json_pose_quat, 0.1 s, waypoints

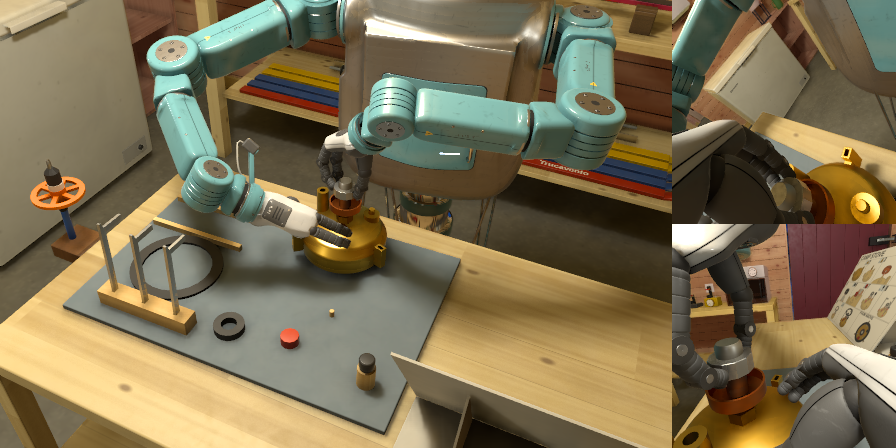R 425 -121 85, -62 41 -67, 48 87 9, 65, tips 18 7 125, 21 86 125, 6 88 124. L 387 -100 149, 1 0 -100, 53 85 1, 32, tips 17 -23 124, 22 -69 125, 4 -71 125. Base. Camera 1243 112 792, -75 -20 -64, -27 96 1
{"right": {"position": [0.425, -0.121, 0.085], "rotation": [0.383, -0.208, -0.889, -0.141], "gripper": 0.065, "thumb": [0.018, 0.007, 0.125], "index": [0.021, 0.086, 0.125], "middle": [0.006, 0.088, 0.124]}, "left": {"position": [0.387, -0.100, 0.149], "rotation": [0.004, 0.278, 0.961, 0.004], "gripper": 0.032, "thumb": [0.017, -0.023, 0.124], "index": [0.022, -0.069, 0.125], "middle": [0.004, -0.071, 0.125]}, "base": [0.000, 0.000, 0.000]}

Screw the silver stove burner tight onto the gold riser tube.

{"right": {"position": [0.423, -0.121, 0.081], "rotation": [0.383, -0.207, -0.890, -0.137], "gripper": 0.063, "thumb": [0.016, 0.008, 0.125], "middle": [0.004, 0.086, 0.125]}, "left": {"position": [0.389, -0.100, 0.149], "rotation": [-0.001, 0.572, 0.820, 0.001], "gripper": 0.018, "thumb": [0.016, -0.035, 0.122], "index": [0.021, -0.061, 0.124], "middle": [0.004, -0.067, 0.124]}}
